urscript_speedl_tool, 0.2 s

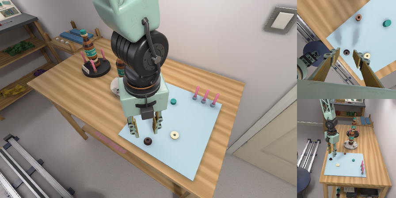R -26 486 259, -1 100 1, 98 1 21, 59. Camera 567, -2 76 64, 100 3 0

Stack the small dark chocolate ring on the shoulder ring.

speedl(in_tool([-0.067, 0.008, 0.033, -0.01, 0.02, -0.02]), a=5)
rq_move(169)
